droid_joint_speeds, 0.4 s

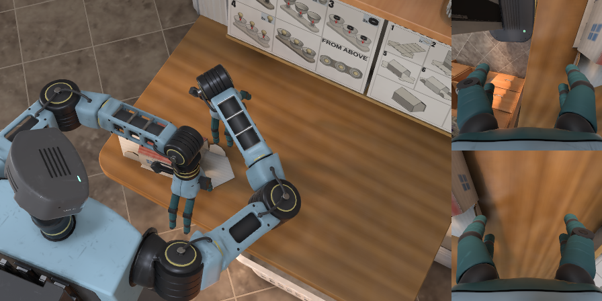R joints 65 29 -61 90 -124 101 -130, 551 -142 66, 21 -6 -98, 98 1 21, 112, tips 18 -69 130, 19 66 131, -19 66 131, -19 -66 131. L joints 82 -6 -87 90 -87 88 96, 290 -142 64, -19 -7 -98, 98 -1 -19, 112, tips 18 68 130, 19 -66 131, -19 -66 131, -19 65 132. Torso joints 655. Camera -253 -534 1582, 41 22 -88, 38 -92 -5

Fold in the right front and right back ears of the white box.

[-0.07, 0.08, 0.01, 0.22, 0.03, 0.07, 0.12, 0.00, -0.001, 0.007, 0.004, 0.000, 0.000, 0.000, 0.000, 0.000, 0.000, 0.000, 0.000, 0.000, 0.01, 0.00, -0.01, -0.11, -0.02, 0.00, -0.11, 0.00, -0.001, -0.006, 0.003, 0.000, 0.000, 0.000, 0.000, 0.000, 0.000, 0.000, 0.000, 0.000, 0.002]
